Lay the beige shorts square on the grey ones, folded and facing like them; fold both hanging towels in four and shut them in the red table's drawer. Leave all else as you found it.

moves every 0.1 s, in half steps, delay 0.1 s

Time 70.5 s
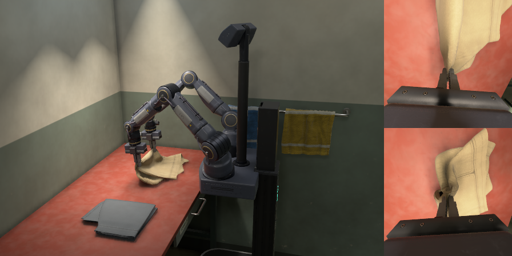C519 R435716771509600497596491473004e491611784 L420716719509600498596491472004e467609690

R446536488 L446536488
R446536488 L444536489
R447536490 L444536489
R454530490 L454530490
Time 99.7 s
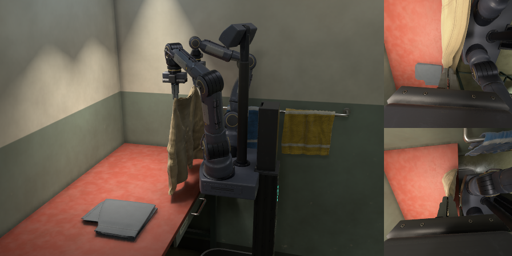C519 R502613777500600500596500472002e575583780 L478613692500600500596500472002e518581631

hold
hold
hold
hold
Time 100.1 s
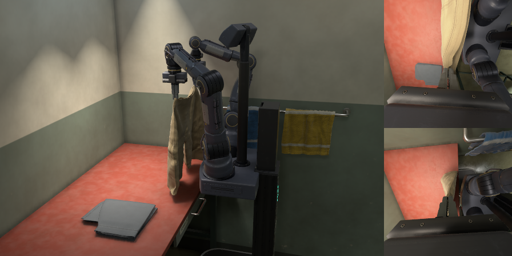C519 R502613777500600500596500472002e575583780 L478613692500600500596500472002e518581631

hold
hold
hold
hold
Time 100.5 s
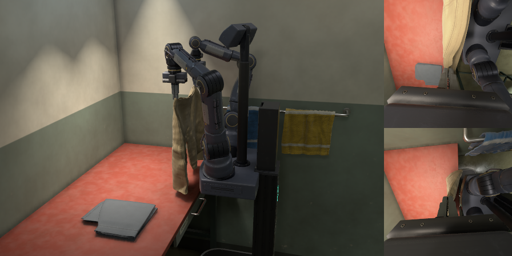C519 R502613777500600500596500472002e575583780 L478613692500600500596500472002e518581631

hold
hold
hold
hold
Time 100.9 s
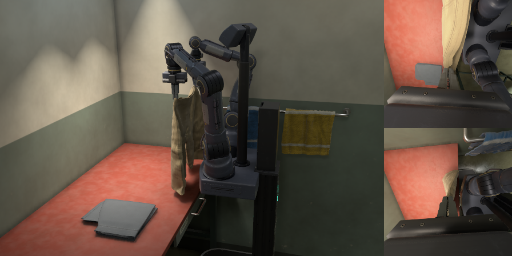C519 R502613777500600500596500472002e575583780 L478613692500600500596500472002e518581631

hold
hold
hold
hold
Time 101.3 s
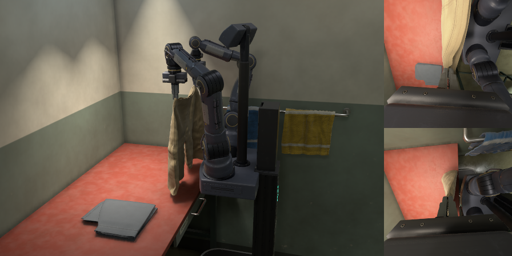C519 R502613777500600500596500472002e575583780 L478613692500600500596500472002e518581631

hold
hold
hold
hold
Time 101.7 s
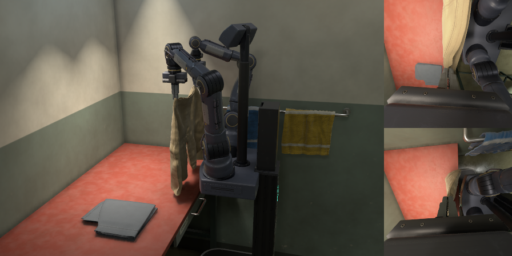C519 R502613777500600500596500472002e575583780 L478613692500600500596500472002e518581631

hold
hold
hold
hold
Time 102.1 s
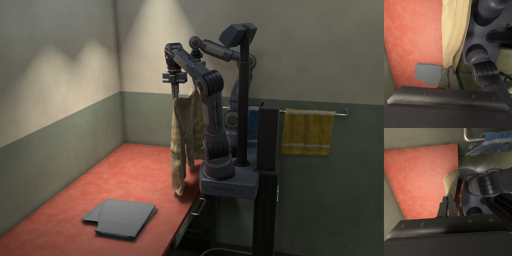C519 R502613777500600500596500472002e575583780 L478613692500600500596500472002e518581631

hold
hold
hold
hold
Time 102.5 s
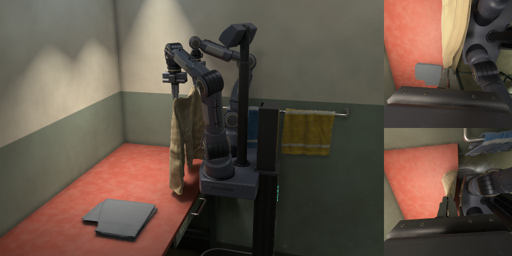C519 R502613777500600500596500472002e575583780 L478613692500600500596500472002e518581631

hold
hold
hold
hold
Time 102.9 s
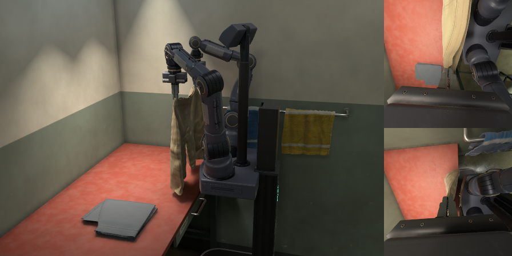C519 R502613777500600500596500472002e575583780 L478613692500600500596500472002e518581631

R502514499 L502514496
R502530499 L502530492
R502548499 L501550490
R502560499 L499560491
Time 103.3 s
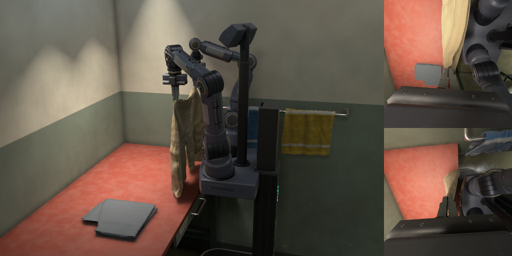C519 R502617777500600500596500472002e577584780 L478617692500600500596500472002e518582628

R499564503 L494564494
R493560504 L489560497
R481558507 L477558504
R468556510 L467556511
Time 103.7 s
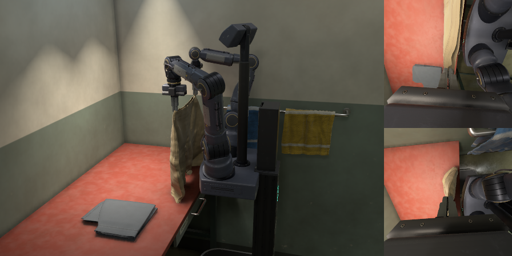C519 R501631777500600500596500472002e578584780 L476631691500600500596499472002e518582627

R456554512 L459554513
R452552513 L453554514
R452550513 L452552513
R453550512 L453550512501500502500
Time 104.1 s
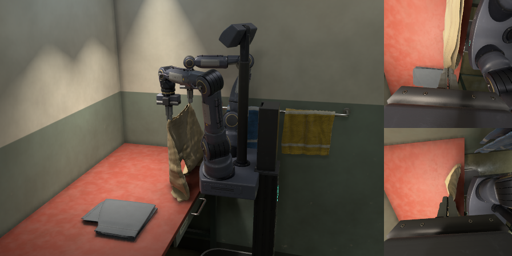C519 R492642780500600500596500472002e568582781 L467643694501600500596499472002e516579635

R456552512 L456550512
R458548511501498502500 L458548511
R458548511 L458548511502500503500
R456548512502500503500 L456550512e479496550
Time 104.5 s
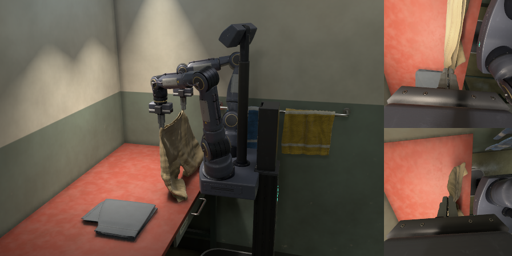C519 R482653783500600500596500473002e557581783 L457654697500600500596500472002e511578645

R456548512 L456548512
R456548512499500503500 L456546512499500503500
R454548513499500503500 L455546511500500504500
R454546513 L453546512
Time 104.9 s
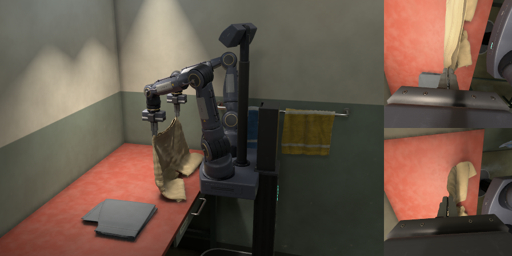C519 R472664786499600500596501472002e546582785 L447665700499600500596501472002e505578656

R453544512502500503500 L453546512
R453546512 L454546513501500502500
R453546512 L454546513
R454544513500500504500 L454546513500500504500
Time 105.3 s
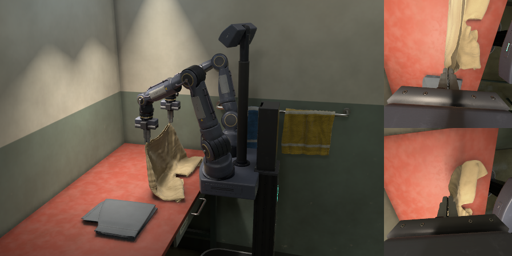C519 R461675789498600501596502472002e533585787 L437675703498600501596502472002e496582666

R453544514 L452546513
R454544513 L453544512
R452546513 L452546513501500502500
R452546513502500503500 L452546513
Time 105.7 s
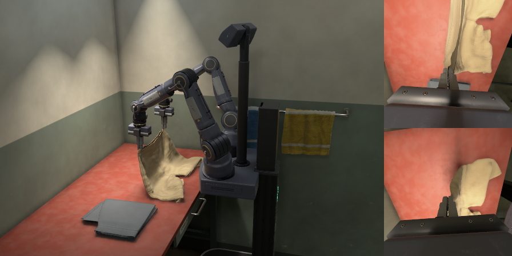C519 R451685792496600501596504472002e521590789 L426685705496600501596504472002e487587674

R452544513 L452544513502500503500
R453542512 L453542512
R452544513501498502500 L452544513502500503500
R452544513500498504500 L451544515
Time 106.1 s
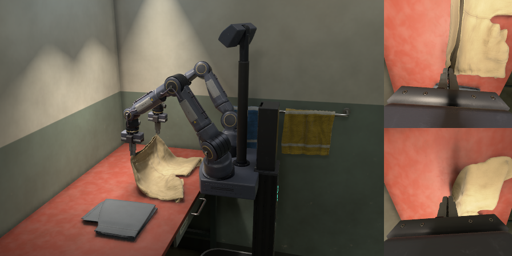C519 R440695795495600502596505472002e510598790 L415695709495600502596505472002e477595680

R452542513500500504500 L450544514500500504500
R452542513 L452542513
R450542514502500503500 L452542513502500503500
R450542514 L452542513502500503500
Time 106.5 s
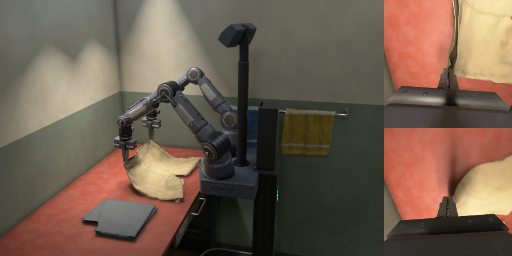C519 R429704798493600502596507473002e500607792 L405705712493600502596507472002e468605685

R450542514502500503500 L450542514
R452540513500500504500 L450540514500500504500
R450542514 L450542514
R452542513502500503500 L452542513502500503500
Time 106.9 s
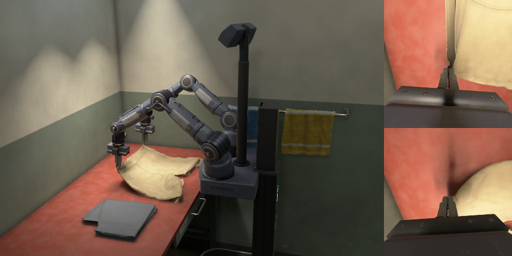C519 R418714801491600502596509473002e491618792 L393714715491600502596509473002e460617688

R450542514503500505500 L450542514501500506500
R448540515502500508500 L447542513502500508500
R448540515502500508500 L450540514502500508500
R450540514502500508500 L452540513502500508500
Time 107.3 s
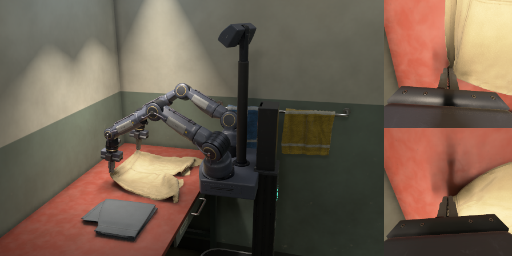C519 R407723804488599503595513473002e483631791 L382724718488599503595513473002e454631690

R460532510502500508500 L460532510502500508500
R472522507 L471524506501500506500
R486510504502500503500 L486510504
hold
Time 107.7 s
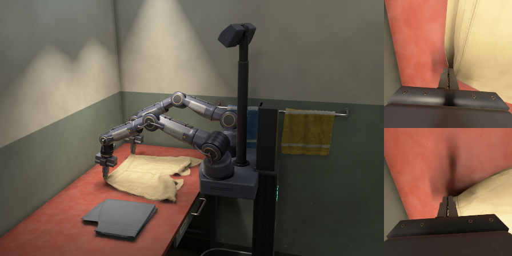C519 R399730806484599504595516473002e479640790 L374730721484599504595517473002e451641691

R502496499501500502500
L502498499
R502498499
hold
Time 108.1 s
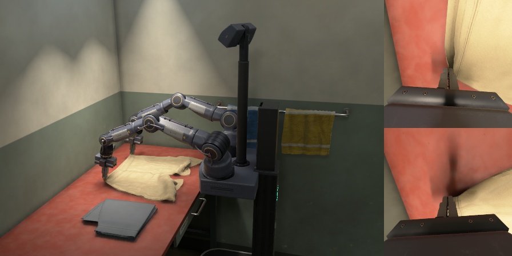C519 R399730806484599505595517473002e479640790 L374730721484599504595517473002e451641691

hold
L503498498501500502500
hold
R510490497 L510490497
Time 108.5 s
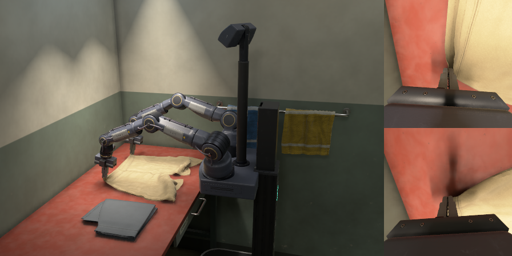C519 R399730806484599505595517473002e479640790 L374730721483598505595517473002e451640691

R520478495 L519478493
R534460491500500500500 L533460489499500498500
R547444486499500498500 L547446486
R554438484498500497500 L553438483498500497500
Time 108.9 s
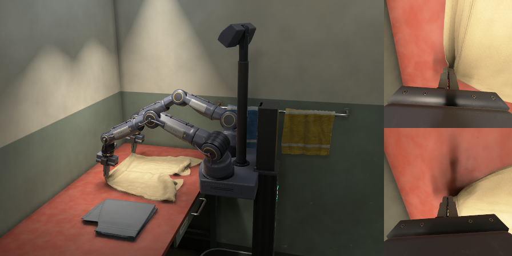C519 R404724805484599505595517473002e484629792 L379725719484599505595517473002e455628690

R555438483500500496500 L555436483
R553438483 L554438484500500496500
R554436482 L555436483
R555436483499500498500 L553438483
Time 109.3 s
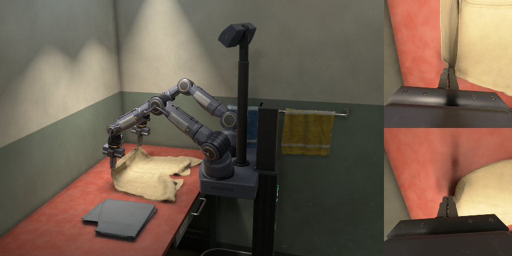C519 R415711802485599504595515473002e494614792 L390712716486599504595515473002e463612687

R554436484 L554436484
R554438484 L554438484
R554436484 L553436483
R554436484 L553436483
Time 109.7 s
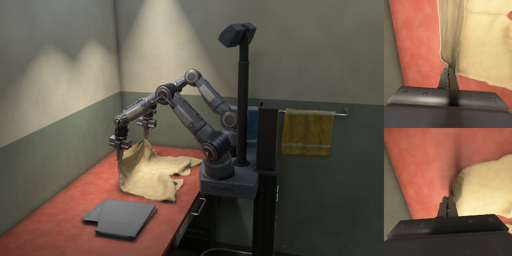C519 R426698799486599504595515472002e505601791 L401699713486599504595514473002e473599682

R553436483 L554436484499500498500
R553436483 L555436483
R554434484 L554436482
R556436485 L553436483
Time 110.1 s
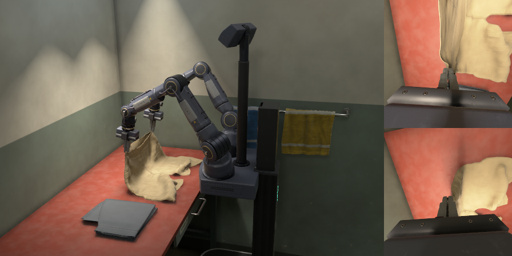C519 R437685795486599504595515472002e518592789 L412685710487599504595514473002e485589676

R554436484 L552436485
R551438484 L554438484
R551438484 L554438484
R554436484 L553438483
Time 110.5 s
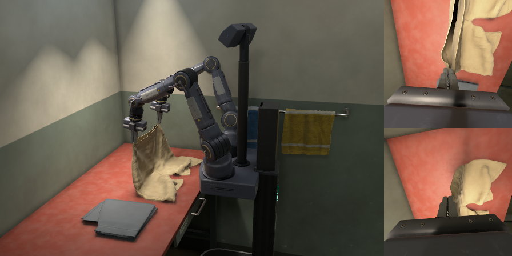C519 R448672792486599504595515472002e532585787 L423672706487599504595514473002e496582668

R554436484 L553438483
R554438484 L553438483
R554438484 L553436483
R553438483 L554438484
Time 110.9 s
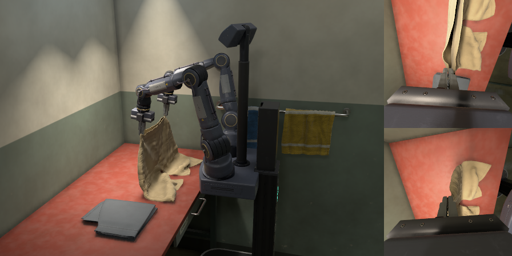C519 R459658789486599504595515472002e546582785 L434659703487599504595514473002e506578657

R553438483 L554440484
R554436484501500502500 L554438484499500503500
R554440484 L554438484500500504500
R555438483501500502500 L555438483
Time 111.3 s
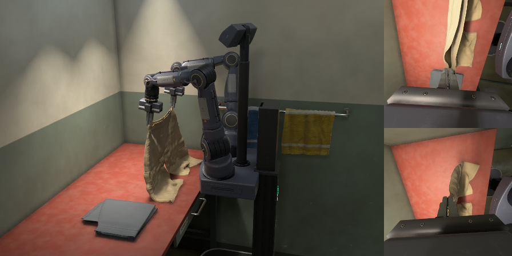C519 R470645786485599504595515472002e559581782 L445646700485599504595515473002e514578645

R555440483502498503500 L555442483501500502500
R556440485500500504500 L555440483502500503500
R558438484499500503500 L557438482
R555436483501500502500 L557438482499500503500
